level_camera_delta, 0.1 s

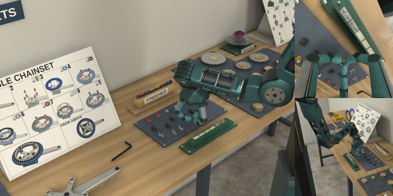R 136 814 1051, 0 100 0, -51 0 -86, 12, tips 0 -14 136, 12 7 136, -12 7 136. Base. Camera 843, -2 56 83, 100 3 0

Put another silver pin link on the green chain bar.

R522492487500452500496t500502499i498499498m502499499 B500500500
